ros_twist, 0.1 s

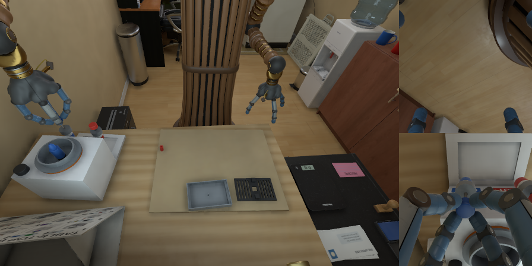R 550 -606 996, 0 0 -100, 74 67 0, 22, tips 0 -21 178, 21 0 178, 0 21 179, -21 0 179. L 201 323 752, 0 11 -99, 20 -97 -10, 195, tips 0 110 179, 110 0 179, 0 -110 179, -110 0 179. Base. Camera 1036 -111 1492, -65 4 -76, 1 100 4

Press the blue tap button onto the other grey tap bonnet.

right_twist: {linear: {x: 0.000, y: -0.003, z: -0.010}, angular: {x: 0.00, y: 0.00, z: 0.00}}
right_gripper: {position: 0.007}
right_thumb: {thumb_x: 0.000, thumb_y: 0.000, thumb_z: 0.000}
right_index: {index_x: 0.000, index_y: 0.000, index_z: 0.000}
right_middle: {middle_x: 0.000, middle_y: 0.000, middle_z: 0.000}
right_ring: {ring_x: 0.000, ring_y: 0.000, ring_z: 0.000}
left_twist: {linear: {x: 0.000, y: 0.000, z: 0.000}, angular: {x: 0.00, y: 0.00, z: 0.00}}
left_gripper: {position: 0.195}
left_thumb: {thumb_x: 0.000, thumb_y: 0.000, thumb_z: 0.000}
left_index: {index_x: 0.000, index_y: 0.000, index_z: 0.000}
left_middle: {middle_x: 0.000, middle_y: 0.000, middle_z: 0.000}
left_ring: {ring_x: 0.000, ring_y: 0.000, ring_z: 0.000}
cmd_vel: {linear: {x: 0.000, y: 0.000}, angular: {z: 0.00}}
